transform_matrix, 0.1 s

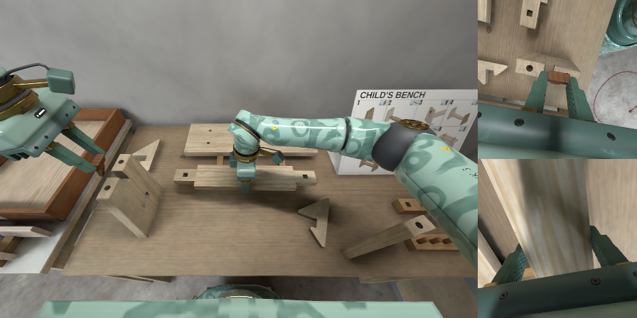R 456 -19 846, 1 0 -100, -100 1 -1, 80. L 365 286 1060, 1 -23 -97, -100 0 -1, 27. Base. Head 0 52. Camera 157 0 1328, 61 0 -79, 0 -100 0
right matrix: -0.013 -1.000 0.007 0.456 -1.000 0.013 -0.002 -0.019 0.001 -0.007 -1.000 0.846; gripper: 0.080
left matrix: 0.001 -1.000 0.009 0.365 -0.974 -0.003 -0.228 0.286 0.228 -0.008 -0.974 1.060; gripper: 0.027
base: 0.000 0.000 0.000
head: 0.002 0.908

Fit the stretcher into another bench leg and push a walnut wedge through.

right matrix: -0.013 -1.000 0.007 0.408 -1.000 0.013 -0.001 0.005 0.001 -0.007 -1.000 0.850; gripper: 0.069
left matrix: 0.001 -1.000 0.009 0.365 -0.974 -0.003 -0.228 0.286 0.228 -0.009 -0.974 1.060; gripper: 0.000
